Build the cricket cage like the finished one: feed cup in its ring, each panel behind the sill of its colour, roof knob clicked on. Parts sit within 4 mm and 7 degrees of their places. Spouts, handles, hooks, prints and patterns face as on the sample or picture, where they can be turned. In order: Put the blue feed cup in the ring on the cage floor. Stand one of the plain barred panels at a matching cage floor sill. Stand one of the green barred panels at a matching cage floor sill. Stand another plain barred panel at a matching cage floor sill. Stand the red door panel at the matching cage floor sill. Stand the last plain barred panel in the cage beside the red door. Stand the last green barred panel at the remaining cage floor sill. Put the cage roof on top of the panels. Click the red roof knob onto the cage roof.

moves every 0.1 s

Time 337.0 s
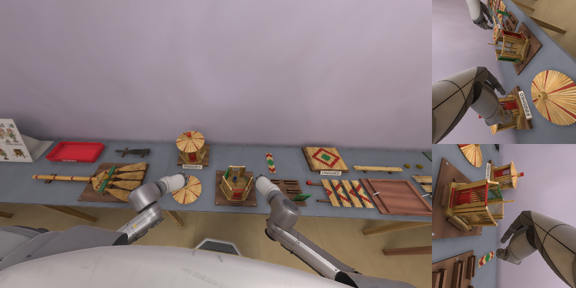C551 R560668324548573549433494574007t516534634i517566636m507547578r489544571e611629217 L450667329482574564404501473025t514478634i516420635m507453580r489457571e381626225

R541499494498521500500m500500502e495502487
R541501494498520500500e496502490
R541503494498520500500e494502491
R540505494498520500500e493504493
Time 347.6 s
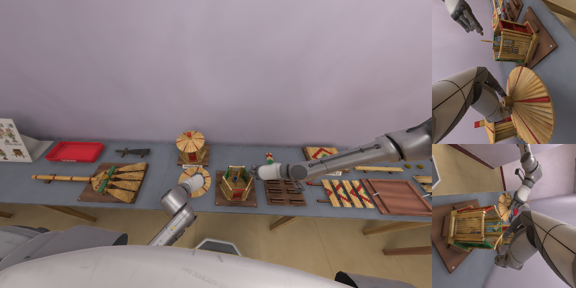C551 R548662337483576563402495480031t513518634i516583635m507547579r489543571e626549297 L470672333472571565408500461011t515469634i516433635m507452568r489453560e414641220

R519493481501519498500i500508500m500500501e498487503 L536456499500509500500t501488497
R519496481500519498500e501494499 L538458500500509500500t501488497e511506533
R519498483500519498500e503500497 L541462501500509499500t501488497
R518499483500519498500e504504496 L544467501500509499500t501488497
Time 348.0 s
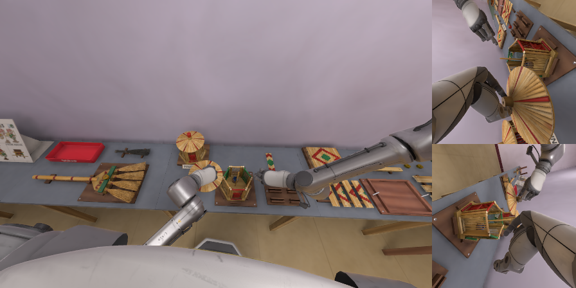C551 R557661330503576565400497508042t512511634i516591635m507547580r489544572e626546297 L486656334481571568404500473011t515469634i516433635m507452568r489453560e417644234

R518498483501519498500e506506494 L547471501500509500500t501488497e523507542
R518498482501519498500e507510492 L550479501500509500500t501488497e518504550
R518497482501519499500 L552486501500509499500t501488497e513498556
R517498483501519499500 L552494501499508499500t501488497e513495553
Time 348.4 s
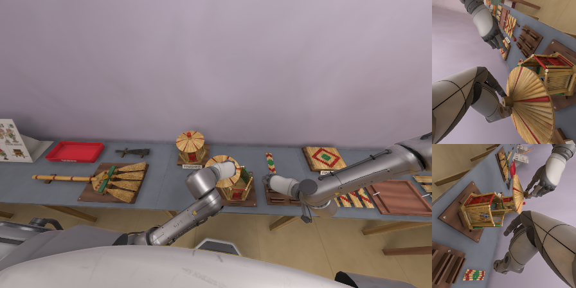C551 R566660323522575562406499535043t512510634i516591635m507547580r489544572e629549293 L508646334490570570401500485011t515469634i516433635m507452568r489453560e425645253

R517499484500518499500 L550499501499507499500t501488497e512491553
R516498485500513499500 L539504501500505499500t501488497e507490546
R513498487501508499500 L523508500500503499500t501488497e503494528
R507499491 L510507499t500488497e502498510
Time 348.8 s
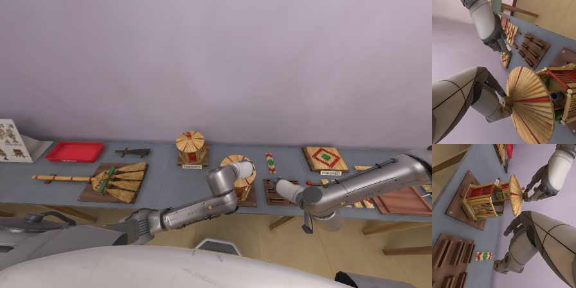C551 R573660317534575557415500552043t512510634i516591635m507547580r489544572e632553289 L524647335494570571400499492011t515469634i516433635m507452568r489453560e428642270

R502499496 Lt500488497
L499500499t500488497
Lt500488497
Lt500487497
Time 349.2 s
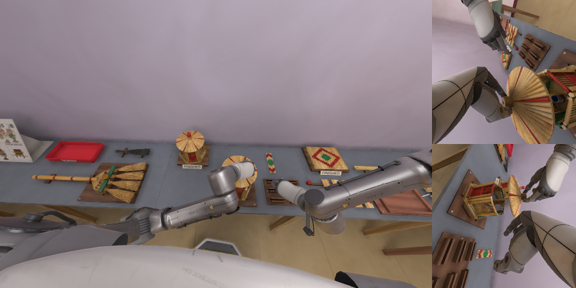C551 R574659316536574557415500553043t512510634i516591635m507547580r489544572e633553288 L526648335495571570400500493011t515469634i516433635m507452568r489453560e429642270

Lt500487497
R501500500t500503500i500497500 L499500499t500487497
R507504502500501500500t501506500i500494500 L500503498t500488497
R516509505500502500500t501509501i500491500 L500505498t500488497
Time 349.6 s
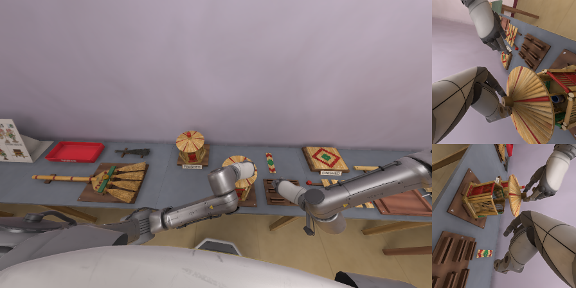C551 R575660316536574557415500553041t512512634i516590635m507547580r489544572e633553288 L526649335495571570400500493011t515469634i516432635m507452568r489453560e429642270

R528517511499506500500t501510501i500490500 L499505498t500488497
R538524515499509501500t501508500i500495500 L499506499t500488497
R543527518499512501500t500501500 L499507499t500488497
R545527519499513501500t500500499i501494499m500500499r500500499 L499509499500501500500t500488497
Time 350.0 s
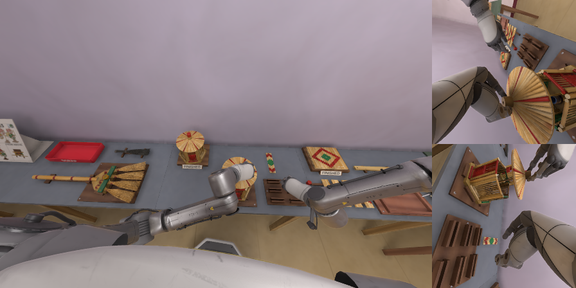C551 R591670323541575551423499563025t514523634i516580635m507547580r489544572e635555284 L526652335495571570400500493011t515469634i516432635m507452568r489453560e428642269

R545528519499513501500t499498500i500498500m499500500r500500499 L498513499t500488497
R545528519499513501500t500503500i500498500r499500500 L498517500499502501500t500488497
R545527519499514501500t500504500i500498500r499500500 L499519500t500488497
R545527519498514501500t500501500i500501500r500500501 L499520500500501500500t500488497
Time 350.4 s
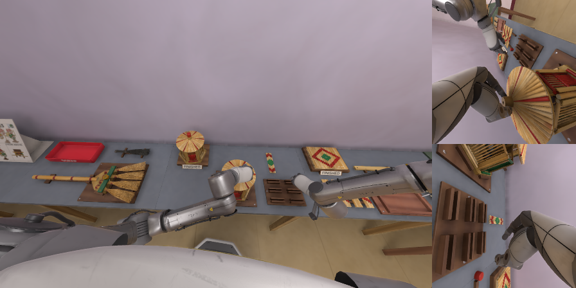C551 R611682331549577541436499577023t514523634i516577635m506547580r489544571e636561282 L526659335496571570400499495011t515469634i516432635m507452568r489453560e427642268

R545528519498513501500t500501500i500501500 L498517499t500488497
R545528519499513501500i500501500 L498513498t500492498i501508498
R543526518499512501500 L499509499t500498500i500502500
R538523516499510500500 L499505499t500501500i500499500
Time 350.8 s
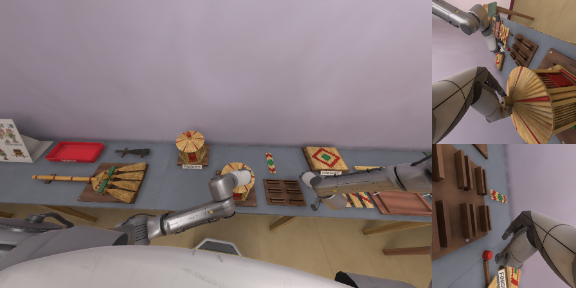C551 R630695338554579530452500588023t514524634i517578635m506547580r489544572e633569283 L526665335496571570400499495012t515470634i516432636m507452568r489453560e426643265

R528517512500506500500
R517510506 Lt500501500i500499500
R506503503 Lt500501500i500499500
L499500499t499504500i500497500
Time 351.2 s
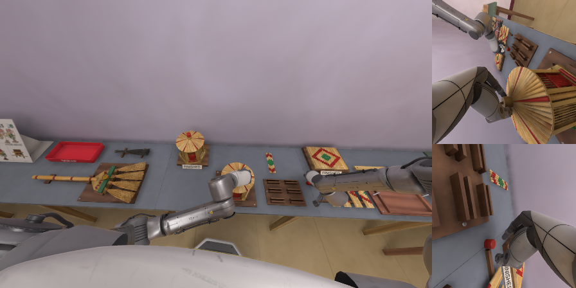C551 R639700342555579526457500590023t514524634i517578635m506547580r489544572e631575283 L526665335496571570400500495014t515471634i516430636m507452568r489453560e425643265

Lt499506500i500493500m500500502r500502504
R499498499 Lt499505500m499501508r500501505
Lt500502500m499501509r500501506
Li500498500m499501508r500501506
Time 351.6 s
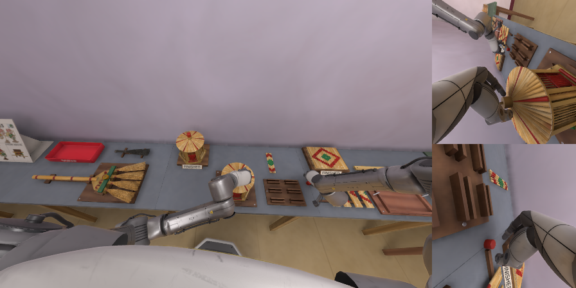C551 R639700342555579527456500590023t514524634i517578635m506547580r489544572e631574283 L526666335496571570400500495022t514476634i516424636m507453573r489455564e426643265

Lm500500502r500501505
R499498499 Lm500500502r500502504
Lm500499502
hold
hold
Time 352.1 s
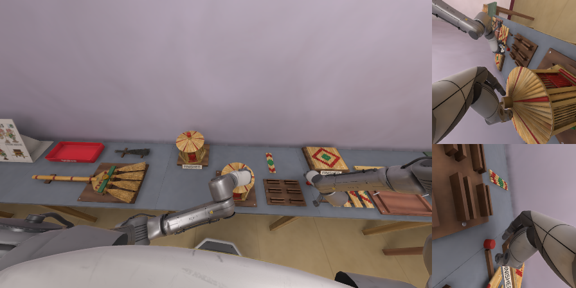C551 R639700342555579527456500590023t514524634i517578635m506547580r489544572e631574283 L526666335496571570400500495023t514476634i516422636m507453579r489457571e426643265

R498504501500505500500 Lm500500501
R498511503500508500500t500502500
R498515502500506499500t501505500i500496500
R498515500
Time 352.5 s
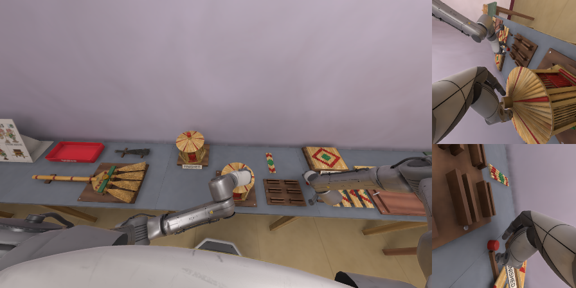C551 R639704343557579522463500593021t514526634i517577635m506547580r489544572e628579285 L526666335496571570400500495023t514476634i516422636m507453580r489457571e426643265

R499511499t501504500
R499506499t500504500i499496500
Ri499496500
Rt500503500i499496500
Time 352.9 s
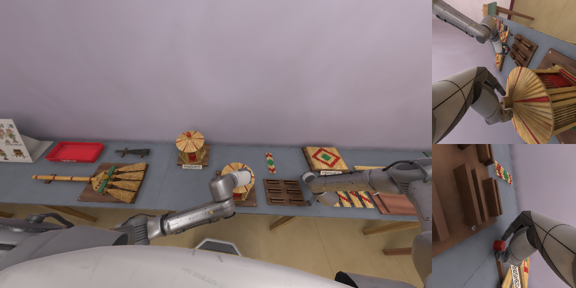C551 R639708343558579522464501593014t515530634i517573635m506547580r489544572e626582286 L526666335496571570400499495023t514476634i516422636m507453580r489457571e426643265

Rt501504500i500495500
Ri500495500
Rt501505500i501495500
Rt500504499i500497499r500500499
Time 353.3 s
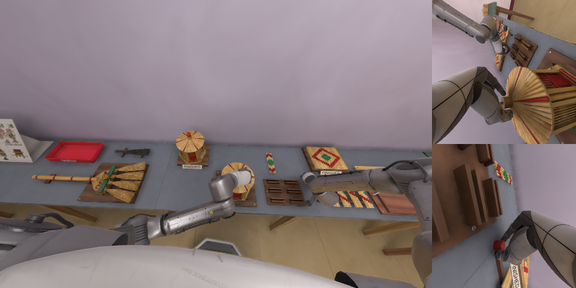C551 R639708343558579522464501593011t515532635i516569636m506547580r489544572e627582286 L526666335496571570400500495023t514476634i516422636m507453580r489457571e426643265

Rt501509498i501493498m501500498r500500498 L499495499
Rt501513496i501488496m501500496r500500497 L499487499
R499496499t501514496r500500497 L495480498
R497490499501499501500t501513496m500500497r500500497 L488475496500498500500
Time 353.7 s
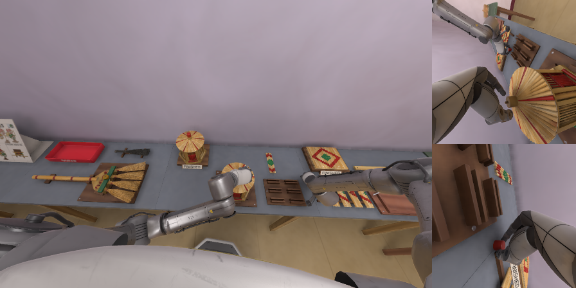C551 R639708343558579522464501593009t516533634i516568635m507548577r489544569e627582286 L526662335496571570400500495023t514476634i516422636m507453580r489457571e425643266

R488482499501498501500t501508498i501493498m500500497r500500497e504484503 L475476493499494500500t500503500i500497500
R475474497500496500500t501506499i501494499m500500497r500500497 L461481488499490499500t499506500i500494500
R463471495500492500500t501507498m500500497r500500497 L450488484499487499500t499509500i500491500
R455471495500487500500t501509498i501492498m500500497r500501497 L446495483499485500500t499511500i500490500
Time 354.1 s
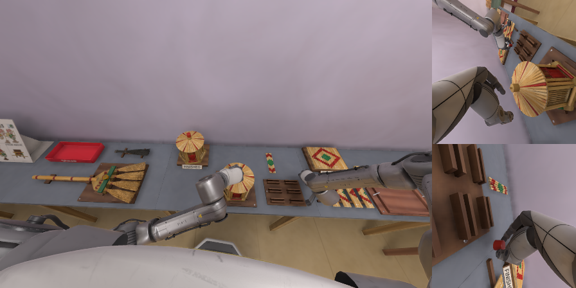C551 R630698342555579526458500591009t516533634i517569636m507548574r489544565e629573287 L511654330489573568401501483031t513481634i516416636m507453580r489457571e418643258

R452472495500483500500t501510497i501490497m500500497r500501497 L446500484499485500500
R452473495500482500500t501511497i502489497m500500497 L447505484499485500500
R452473495500482500500t501513497i502488497m500500497r500501498 L448510485499485500500
R451474495500482500500t501514496i502487496m500501497 L450513485499486500500
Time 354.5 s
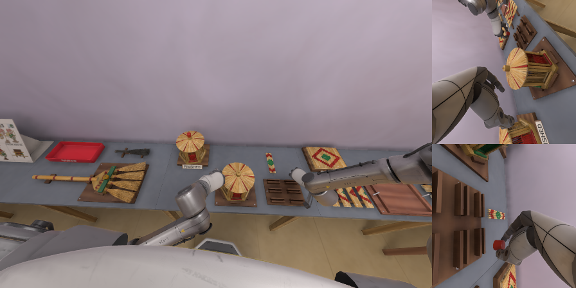C551 R610687341548579539437500577009t516533634i517568636m507548570r489545562e631564289 L489655324476574563407501463042t512489634i516410636m507453580r489457571e408642241

R451475495500482500500t501514496r500501498 L458512487499490501500
R451475495500482500500t501513496r500501499 L469508491500494501500
R451475495500482501500t501513496 L482505495
R451475496500482501500t501513496
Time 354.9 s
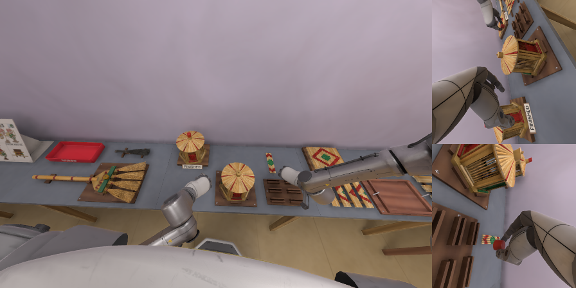C551 R592678340538578549421500561009t516533634i516568635m507549568r489546560e629556293 L476659321469574559411500454042t512489634i516410636m507453580r489457571e401638230

R451476496499482500500t501514496
R451476496500482500500t501514496 L500499499
R451476496500482500500t501511497i502489497
R451476495500482500500t501513496i502488496
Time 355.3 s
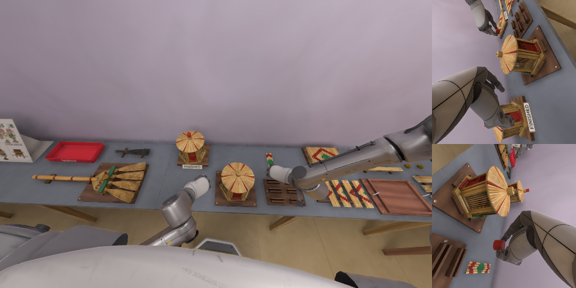C551 R568667338522579558407500536009t516533634i517568635m507549568r489546560e624549299 L475659320469574559411500454042t512489634i516410636m507453580r489457571e401638230

R450477495500482500500t501512497i502489497
R450478496500482501500t501510497i501490497
R450480496499482501500t501509498i501492498
R450481496499482500500t501508498i501493498
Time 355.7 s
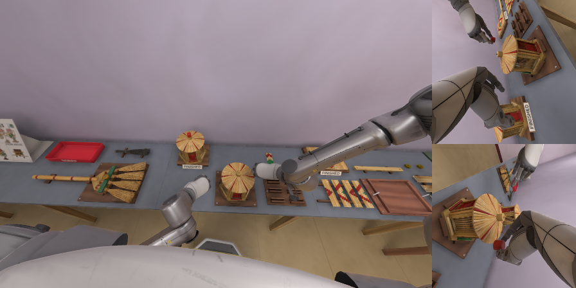C551 R547658337506579561401500510009t516533634i516568635m507549568r489546560e614541308 L475659320469574559411500454042t512489634i516410636m507453580r489457571e401638230

R451485496500484500500t500506499i501494499m500500501r500500501
R453491496500489500500m500499502
R463498497500493500500r500499502
R478504498m500499502
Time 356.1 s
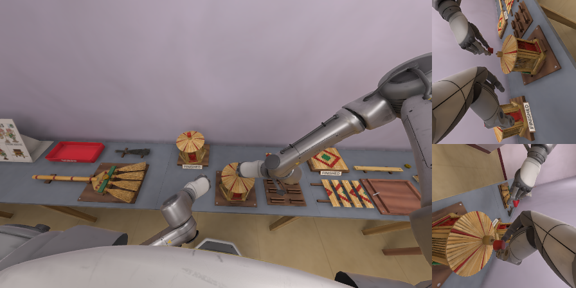C551 R528654335496579561400500493010t516533634i517569636m507548569r489546562e599538316 L475659320469574559411500454042t512489634i516409636m507453580r489457571e401638229

R491506498500499501500
hold
R500500499
hold
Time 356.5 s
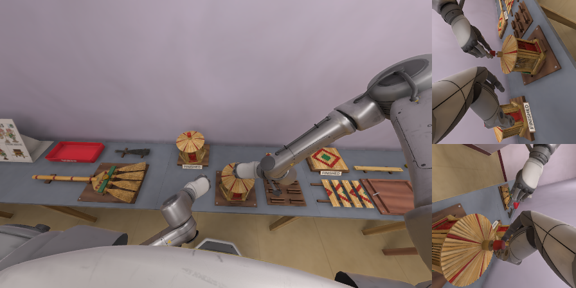C551 R526656335495579561400500492009t516533635i517569636m507547570r489545563e597540317 L475659320469574559411500454042t512489634i516409636m507453580r489457571e401638229

hold
hold
hold
R501500499
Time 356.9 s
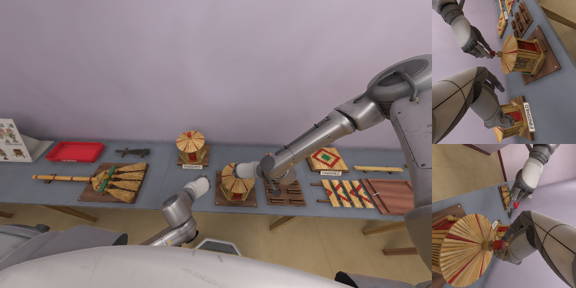C551 R526656335495579561400500492009t516533635i517569636m507547570r489545563e598540317 L475659320469574559411500454042t512489634i516409636m507453580r489457571e401638229

hold
hold
hold
R500500500
R501502500
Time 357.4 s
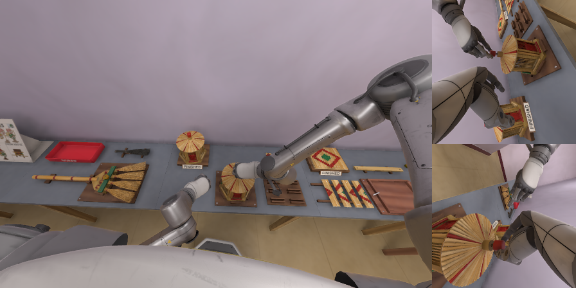C551 R526656335495579561400500492009t516533635i517569636m507547570r489545563e598540317 L475659320469574559411500454042t512489634i516409636m507453580r489457571e401638229

R501504500
R500505499t500505499i500495499r500500501e503507499
R500505498t500502500i500498500r500500501
R500503499t500499500i500501500r500500499
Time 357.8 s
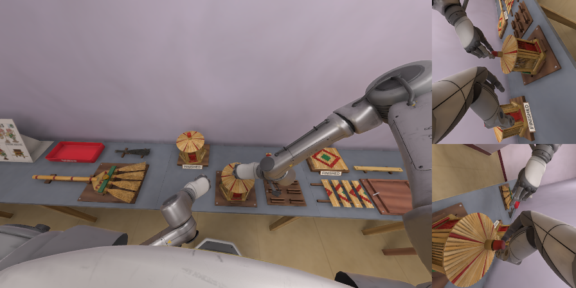C551 R526659335495579561400500492010t516532635i516569636m507547570r489545563e599543317 L475660320469574559411500454042t512489634i516409636m507453580r489457571e401638229

R500501499r500500499
Rt500499500
Rt500499500i500501500
Rt500497500i500503500
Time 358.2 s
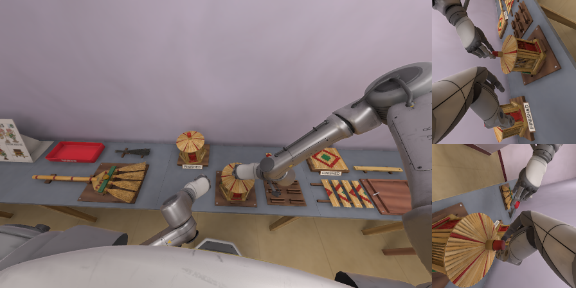C551 R526659336495579561400500492012t515531635i516570636m507547570r489545562e599543317 L475660320469574559411500454042t512489634i516409636m507453580r489457571e401638229

Rt499494500i500506500m500500502r500499503
R500496499i500506499m499501504r500499506
R500490498m499500507r500499506
R500487499498500500500m499500506r500499505
